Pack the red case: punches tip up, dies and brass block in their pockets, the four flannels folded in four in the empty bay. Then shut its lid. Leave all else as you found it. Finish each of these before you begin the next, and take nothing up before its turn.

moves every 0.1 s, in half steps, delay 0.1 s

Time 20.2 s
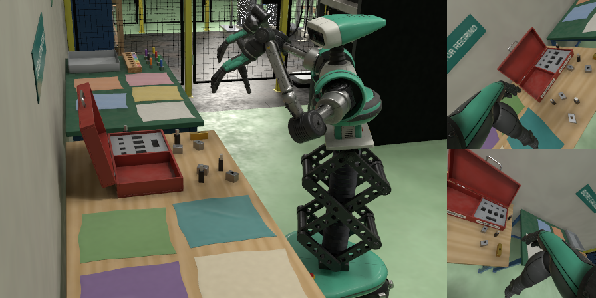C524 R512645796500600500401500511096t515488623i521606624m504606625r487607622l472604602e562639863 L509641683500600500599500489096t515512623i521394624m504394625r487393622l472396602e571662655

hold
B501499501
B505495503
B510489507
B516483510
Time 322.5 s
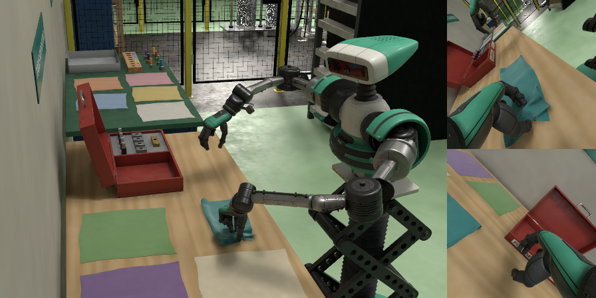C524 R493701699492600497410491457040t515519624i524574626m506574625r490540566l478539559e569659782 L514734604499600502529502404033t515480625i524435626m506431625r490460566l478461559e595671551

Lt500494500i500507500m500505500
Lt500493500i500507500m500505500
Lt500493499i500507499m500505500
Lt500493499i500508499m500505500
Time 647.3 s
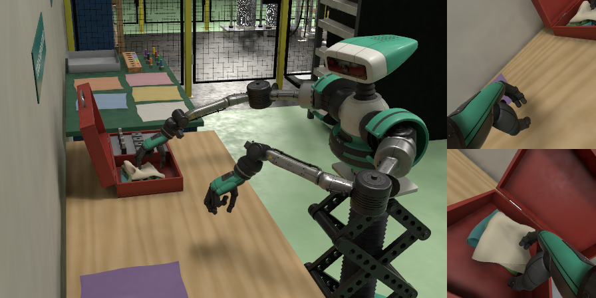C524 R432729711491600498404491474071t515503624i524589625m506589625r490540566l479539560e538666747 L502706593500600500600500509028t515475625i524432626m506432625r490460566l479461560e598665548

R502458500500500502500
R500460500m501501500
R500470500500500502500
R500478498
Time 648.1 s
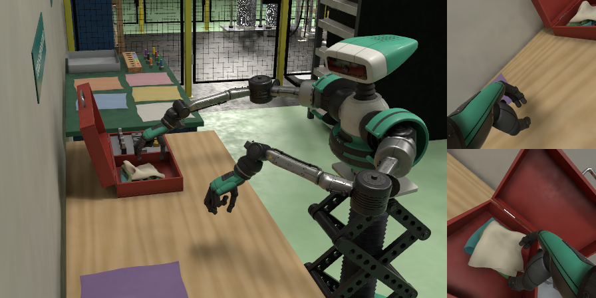C524 R432719711489599497404489474072t515503624i524590626m507590625r490540566l479539560e539661751 L502706593500600500600500509028t515475625i524432626m506432625r490460566l479461560e598665548

R510464484500498502500t500503500i500499500m500497500 L488500497500498500500
R521432464t500508500i500493500m500492500 L475500494500496500500
R532426440498498500500t500512500i500490500m500488500 L467498492500494500500
R543448421499500496500t500511500i500490500m500488500 L469500493
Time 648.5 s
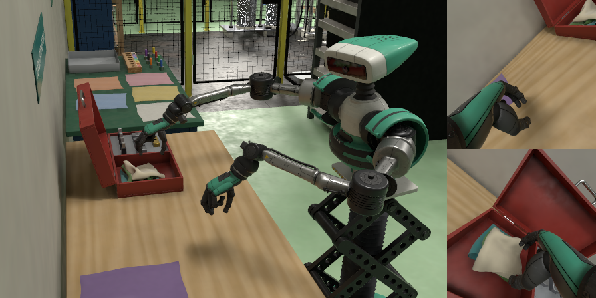C524 R434713708488599497404488473067t515506624i524588626m506587625r490540566l479539560e539659752 L499706592500600501599500510028t515475625i524432626m506432625r490460566l479461560e596665549

R547462410501500494500t500511500i500489500m500488500 L469500493500496502500
R546468408t500510500i500488500m500490500 L467500492500494502500
R544482405501500494500t500509500i500494500m500495500 L467500492
R543494403501500494500t500503500i500494500m500497500 L467500492500494500500
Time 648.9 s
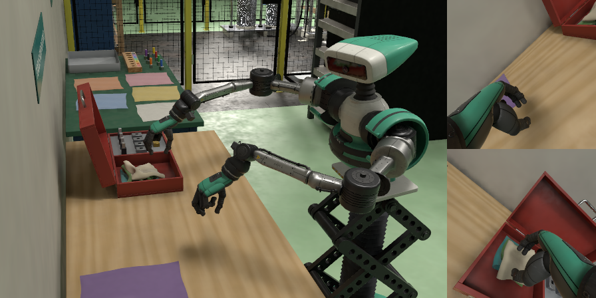C524 R444703689491600498404490473035t515521625i524572626m506571625r490540566l479539560e539654751 L492706591500600501599500514028t515475625i524432626m506432625r490460566l479461560e591665552

R543504401502500492500i500498500e482488455 L469500493500494500500
R543508401501498494500t500505499i500494499m500496499r500500499l500500499e481488450 L469500493498494500500
R541510401501500494500t500502500i500499500m500499500l499500500 L469502493498494502500
R541510403501500494500 L469502493
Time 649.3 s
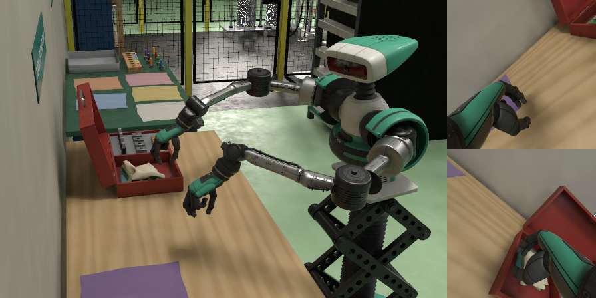C524 R453704669495600499404495473027t515526624i524567625m506568625r490540566l479539559e535652743 L485706589501600500598499518028t515475625i524432626m506432625r490460566l479461560e587665556

R536510414501500494500 L473500494500496502500
R531506429501500494500l501500500 L476500497500496500500
R522504448l501500500 L482500496
R517502463 L488498499500498500500
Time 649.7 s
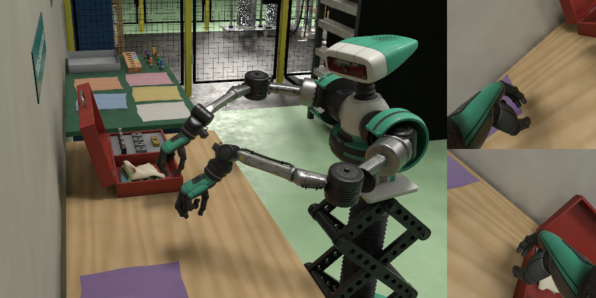C524 R460706652499600500404499473028t515525625i524568626m506568625r490540566l479539559e532652732 L480707588501600500598499521028t515475625i524432626m506432625r490460566l479461560e583665560

R509502479 L494498499
R504500493
hold
hold
B500502500
